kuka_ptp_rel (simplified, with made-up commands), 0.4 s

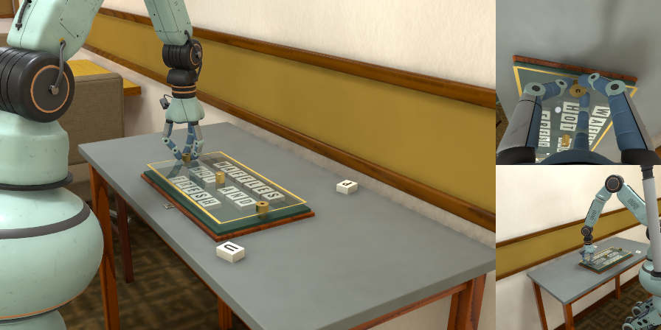R joints -15 26 117 -5 28 52, 395 110 47, 0 0 -100, 84 -55 0, 19, tips 0 -18 146, 16 -1 145, -8 17 145. Torso joints 240. Base. Camera -435 -941 498, 66 67 -34, 71 -71 0

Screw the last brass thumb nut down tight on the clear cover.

PTP_REL {A1 -0.22, A2 -0.03, A3 0.24, A4 -0.52, A5 -0.37, A6 33.44}
GRIP(1.3)
SET_index({index_x 1.3, index_y -0.1, index_z 0.7})
